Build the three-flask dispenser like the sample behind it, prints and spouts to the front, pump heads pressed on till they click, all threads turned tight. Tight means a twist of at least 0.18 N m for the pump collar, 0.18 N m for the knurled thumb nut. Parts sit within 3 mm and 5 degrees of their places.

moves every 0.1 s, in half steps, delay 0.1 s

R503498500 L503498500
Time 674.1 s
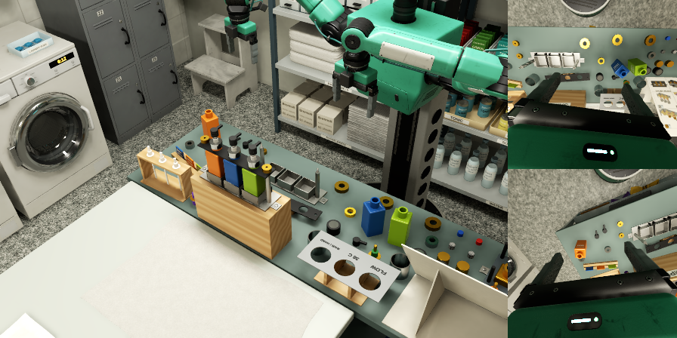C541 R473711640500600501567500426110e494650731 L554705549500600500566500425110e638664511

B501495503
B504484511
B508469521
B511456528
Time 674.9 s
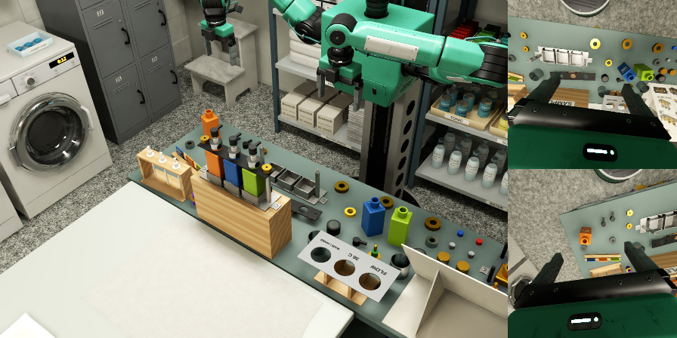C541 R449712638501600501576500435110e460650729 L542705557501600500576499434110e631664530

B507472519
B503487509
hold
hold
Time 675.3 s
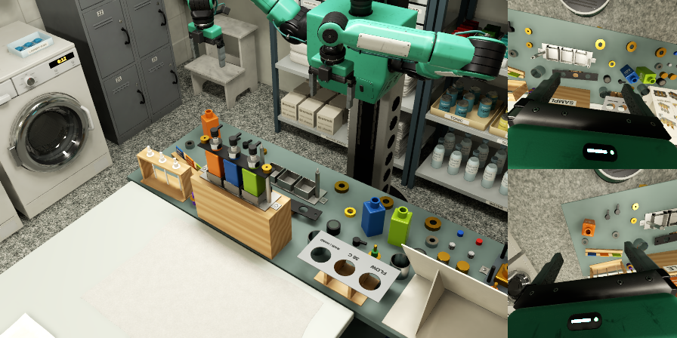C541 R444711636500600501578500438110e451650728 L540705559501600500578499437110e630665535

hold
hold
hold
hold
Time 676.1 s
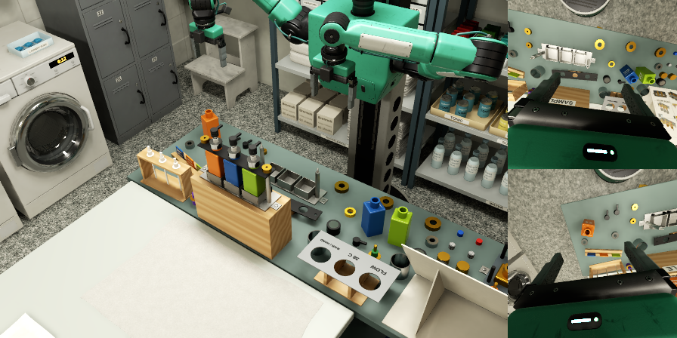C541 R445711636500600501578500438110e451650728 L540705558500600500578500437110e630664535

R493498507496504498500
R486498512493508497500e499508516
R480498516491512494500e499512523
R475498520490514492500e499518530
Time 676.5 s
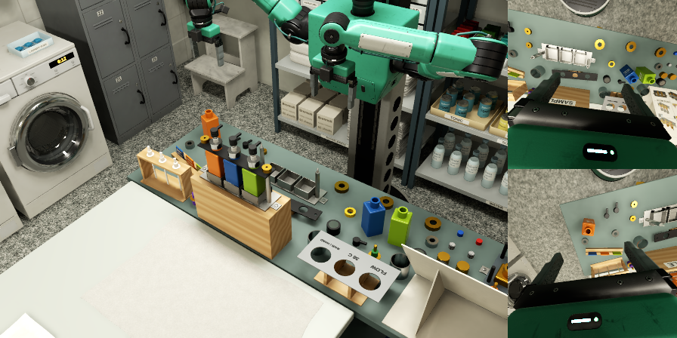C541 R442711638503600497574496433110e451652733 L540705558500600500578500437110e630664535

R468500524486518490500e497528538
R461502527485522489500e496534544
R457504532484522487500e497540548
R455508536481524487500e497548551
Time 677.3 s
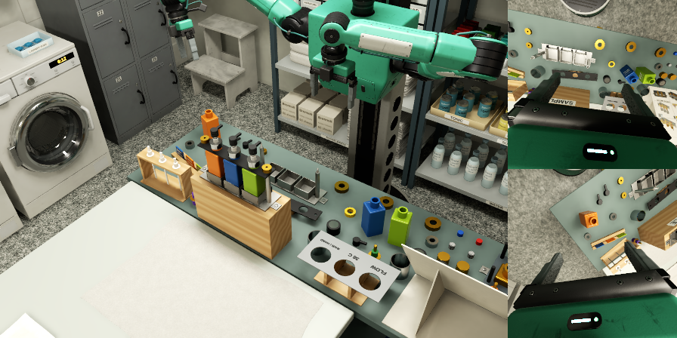C541 R424716650517594470547465419110e450670752 L540705559500600500578500437110e630665535

R457542532483522483500e492580537
R461548527486520483500e491582528
R467552518487516485500e488582518
R473558507487512482500e484586509
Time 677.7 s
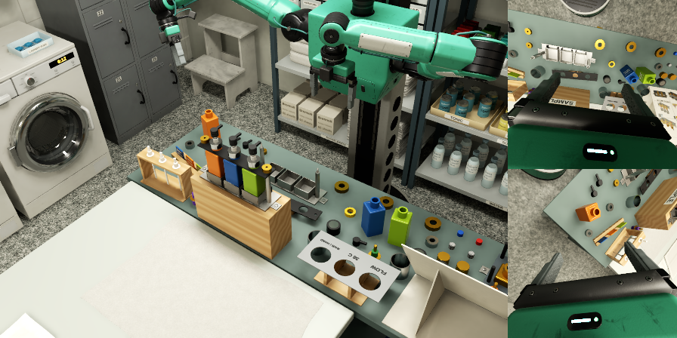C541 R415725657523587455529450418110e449687761 L540705559500600500578500437110e630665535

R481564494489510481500e479594498
R487570482490508482500e475594486
R496570466493504483500e475598474
R505568451494500485500e469596458
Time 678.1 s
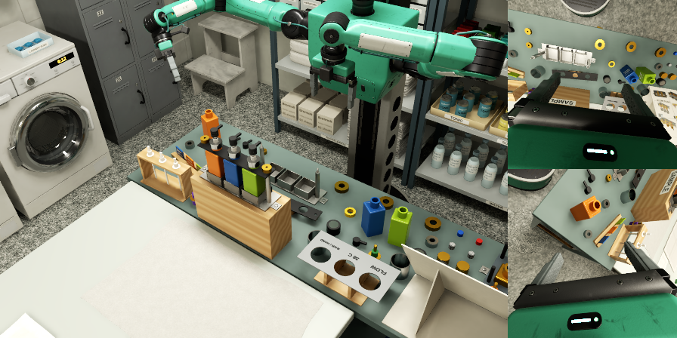C541 R410740654531579447516440421110e445706761 L540705559500600500578500437110e630664535

R513564438495496486500e467588445
R519556429498492490500e466574434
R524548422501490492500e466564426
R527540423505486497500e467544425
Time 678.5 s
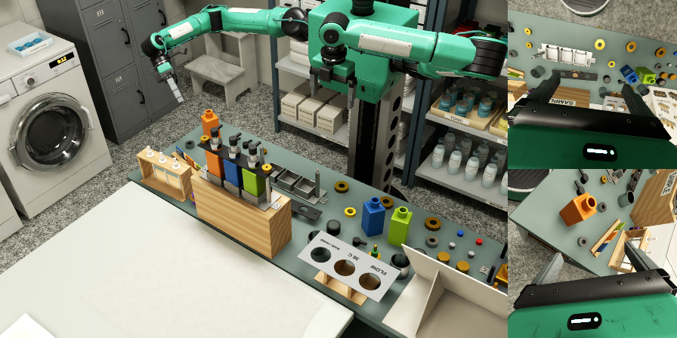C541 R413755638542574447513437423110e437727747 L540705559500600500578500437110e630664535

R526532426508484504500e468532420
R524522430511484509500e471518420
R524518432514484512500e472510415
R521512436516482516500e474500413
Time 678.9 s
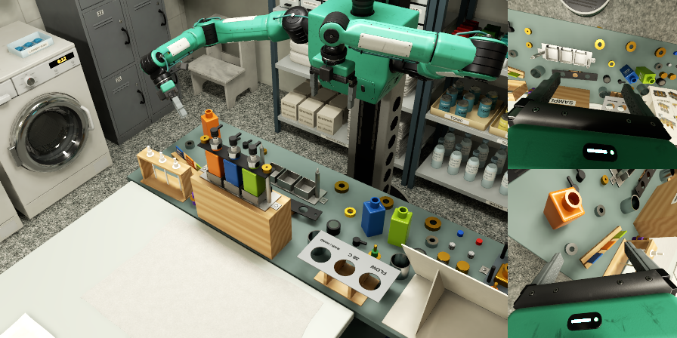C541 R417761624545578457524443421110e432731734 L540705559500600500578500437110e630664535

R519504440515482519500e477490418
R517498444516484520500e480482419
R516492450516486520500e484474424
R513488452516486523500e486468424
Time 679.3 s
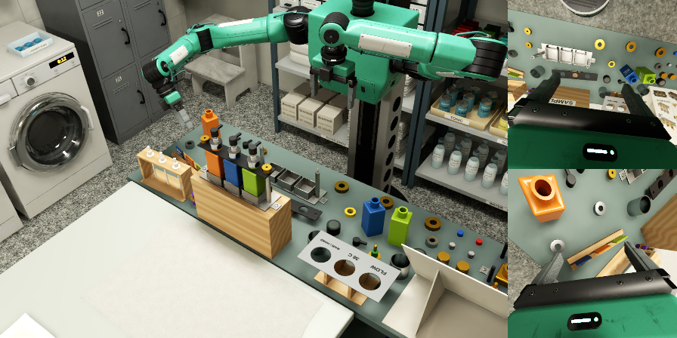C541 R421762611538588472540457419110e427729717 L540705558500600500578500437110e630664535

R509486457514488524500e490466429
R509482460514488524500e493462434
R505480465513490522500e495460437
R504476471513492522500e499464442
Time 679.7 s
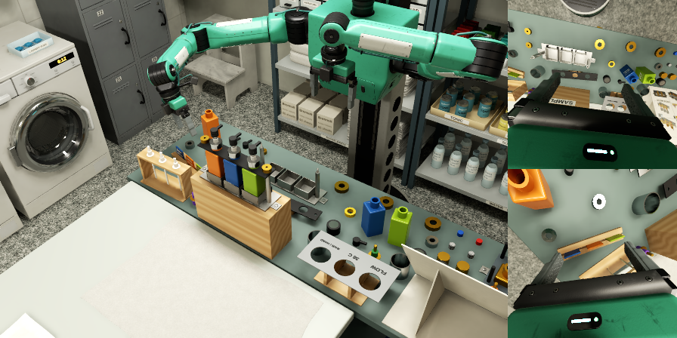C541 R422759602524596486554475420110e425721703 L540705559500600500578500437110e630664535

R502476474512494521500e501466448
R500476478511494519500e501464456
R497478482510496518500e504468463
R498478487507496517500e503472466
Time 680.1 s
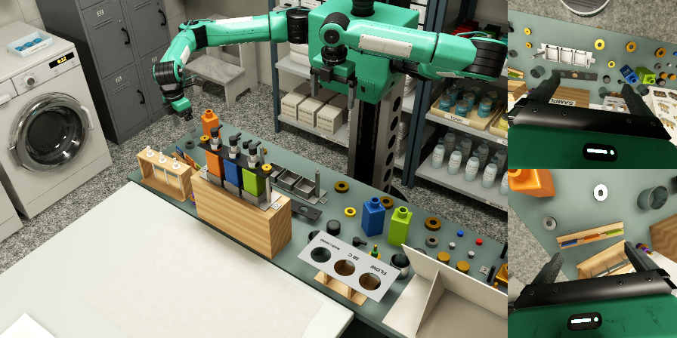C541 R422754597510599495560490421110e425713692 L540705558500600500578500437110e630664535

R499482491505498514500e503474473
R500484493504498509500
R499488496503498508500
R500492497
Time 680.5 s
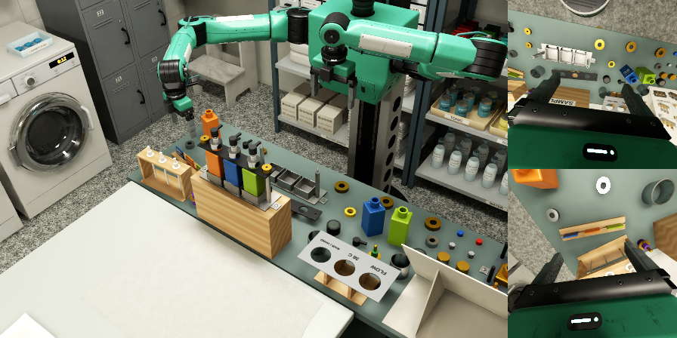C541 R421751594501600500562499422110e425707687 L540705558500600500578500437110e630664535

hold
hold
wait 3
R504496502
hold
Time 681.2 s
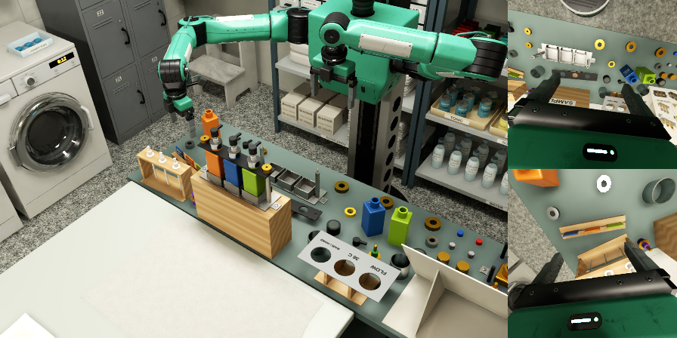C541 R421750594500600500563500422110e425707687 L540705558500600500578500437110e630664535

hold
hold
R503506500500500500460 L507498493500492500462
R502520499501500502460 L513498481500480500500
R503542498501500502465 L523500467500462500500
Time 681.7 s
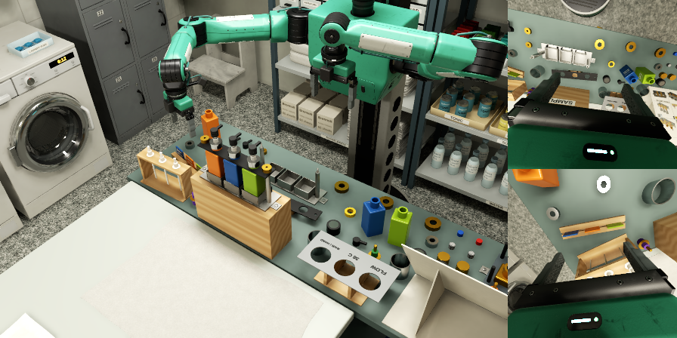C541 R421751594500600500563500422095e425707687 L541705558501600500579500439109e630665535

R504560499 L530500455500446500500
R503574500 L532500451500432500500e537500504
R501578502 L532500451500424500500e536496506
R501570502 L530502455498420501500e532498507
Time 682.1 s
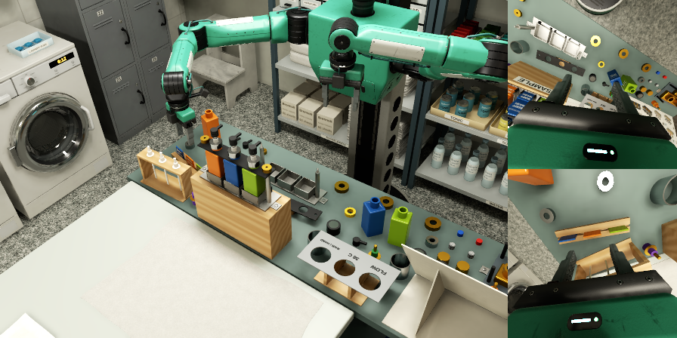C541 R421765594500600500563501422060e425714687 L547705548501600500598500479072e639665536

R501554502 L530510455498418501500e529502507
R503536500 L528524456500418500500e527506503
R503520500 L527540459500420500500e523514498
R501508502 L527558462500420500500e524520496
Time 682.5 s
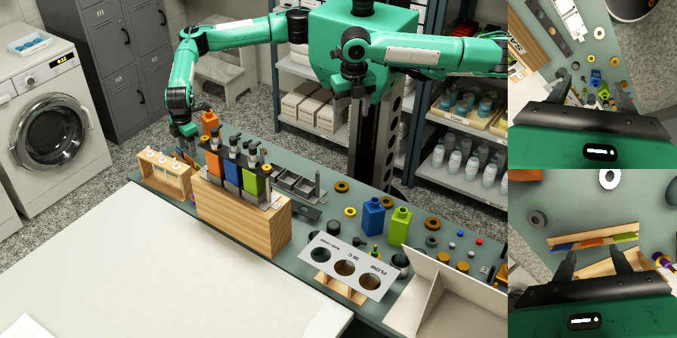C541 R421776594500600500563500422060e425717687 L552709538500600500593500538072e646666537

L529572461500418500500e524524496
L527578459500420500500e521524495
L527580459497420500500
L529582458497420500500
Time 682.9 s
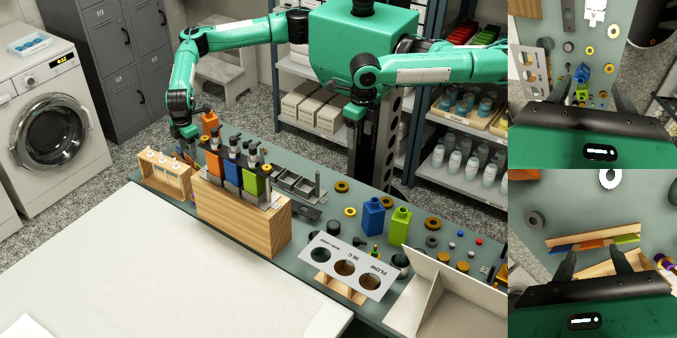C541 R421777594499600500563501422060e425718687 L557723530500600501561499579072e651670536

L528586456500420500500
L530590452500424500500
L531590454500430500500e515548487
L527578462498446501500e514546488
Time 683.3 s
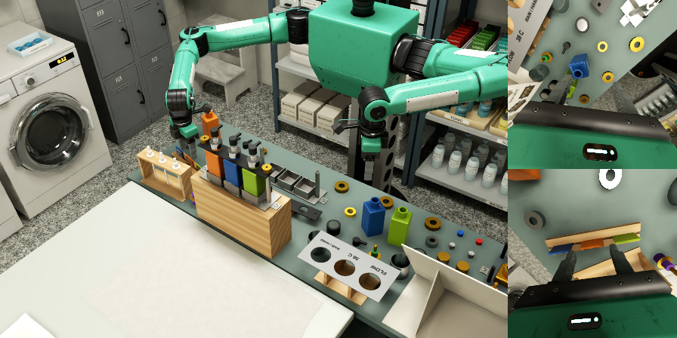C541 R421777594499600500563501422060e425718687 L564744518501600500500500600072e656681534

L522562468498462501500
L513540481500478500500
L508524490500488500500
L503510498
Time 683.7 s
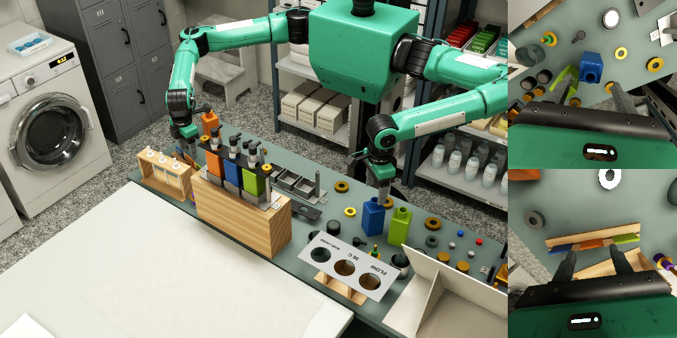C541 R421776594499600500563501422060e425717687 L567756513500600501476499597072e658685533

hold
hold
hold
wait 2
L501496504
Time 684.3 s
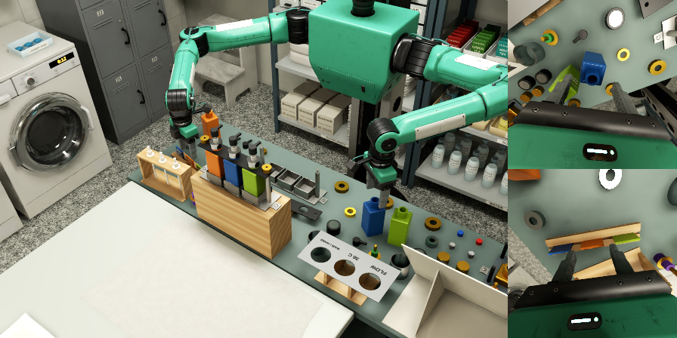C541 R421777594499600500563501422060e425717687 L568757512500600500474500597072e658686533

hold
R500498503
hold
hold
R501510502
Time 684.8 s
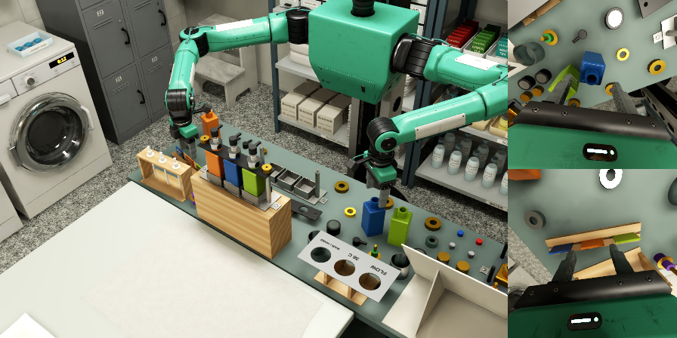C541 R421777594499600500563501422060e425717687 L568757512500600500474500597072e658686533

R502522503499500498500
R502528503
R501526502
R501520502
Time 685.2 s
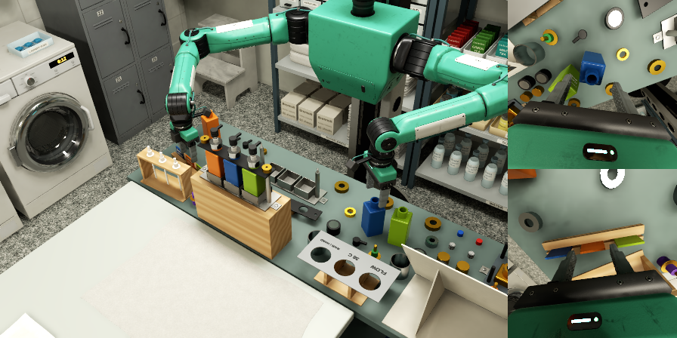C541 R421781594500600500563500422060e425719687 L568757512500600500474500597072e658686533

R501510502
R501502502
R501500502
R501498502500500500482
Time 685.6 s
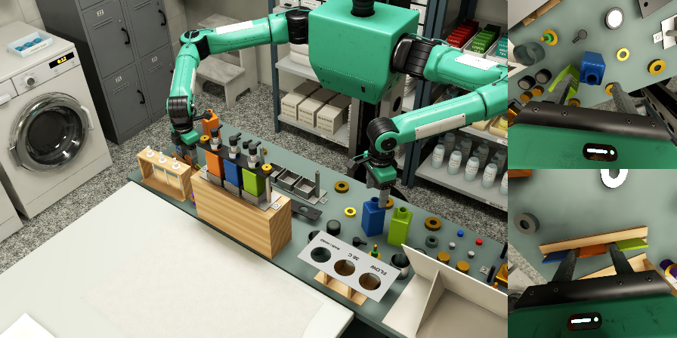C541 R421784594500600500563500422060e426721687 L568757512500600500474500597072e658686533

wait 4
R501498502500500500495
hold
hold
R501486502
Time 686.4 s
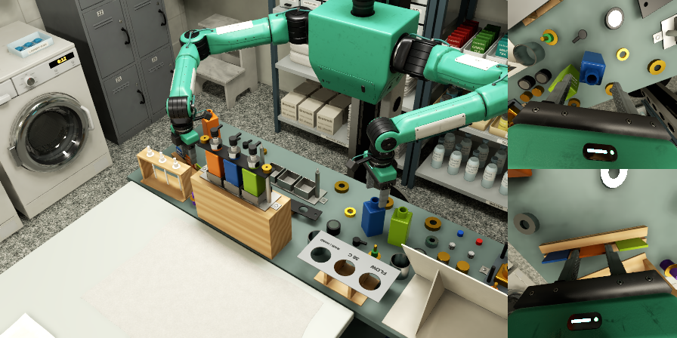C541 R421784594500600500563500422045e426721687 L568757512500600500474500597072e658686533

R501470502
R501448502
R504430502
R514410500500508500500
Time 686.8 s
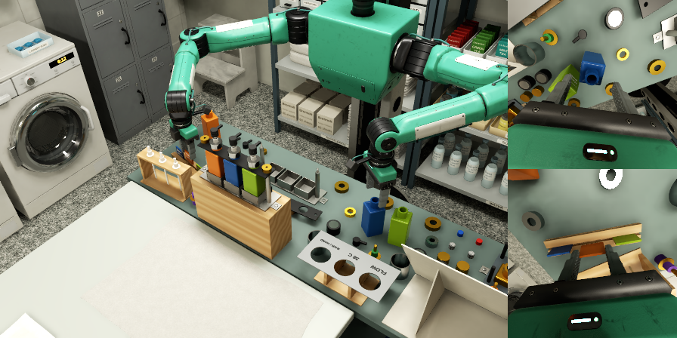C541 R421776594500600500563500422045e425718687 L568757512500600500474500597072e658686533

R532402497500520500500e500456490 Le493500497
R560424495500544500500
R579456491502566499500
R582478489502576499500 L501498502
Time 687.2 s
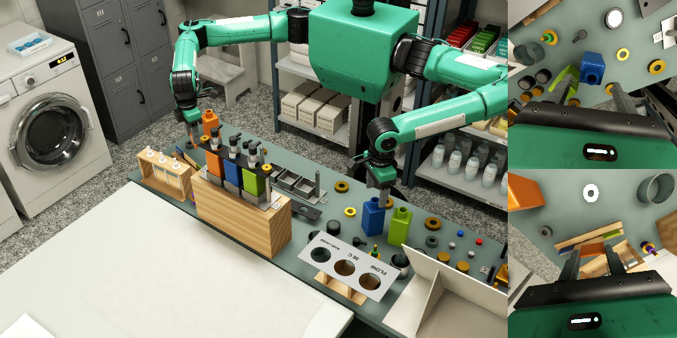C541 R433758592500600500536500407045e426710685 L568757512500600500474500597072e658686533

R576482491500578497500
R570482492499578498500
R564482494499578498500
R564482494500580500500e507488471
